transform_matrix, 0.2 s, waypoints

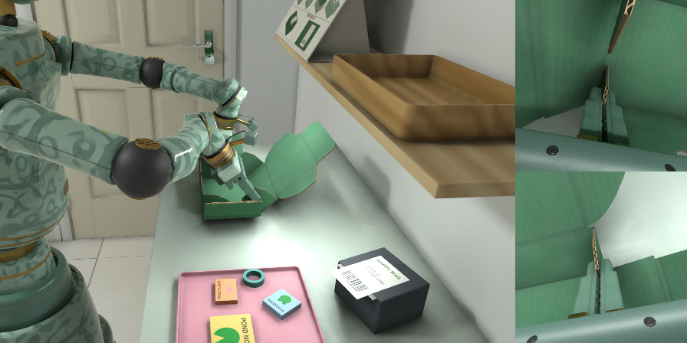R 599 -153 859, 59 -7 -80, -11 -99 1, 2. L 533 63 843, -21 3 -98, -11 -99 0, 2. Base. Camera 373 -1041 1366, 23 87 -43, 97 -24 3
right matrix: 0.800 -0.109 0.591 0.599 -0.083 -0.994 -0.072 -0.153 0.595 0.009 -0.804 0.859; gripper: 0.002
left matrix: 0.971 -0.111 -0.213 0.533 -0.107 -0.994 0.027 0.063 -0.215 -0.003 -0.977 0.843; gripper: 0.002
base: 0.000 0.000 0.000

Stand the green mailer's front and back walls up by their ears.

right matrix: 0.716 -0.110 0.690 0.592 -0.074 -0.994 -0.082 -0.152 0.694 0.008 -0.720 0.856; gripper: 0.000
left matrix: 0.968 -0.107 -0.227 0.533 -0.102 -0.994 0.035 0.063 -0.229 -0.011 -0.973 0.834; gripper: 0.000
base: 0.000 0.000 -0.001
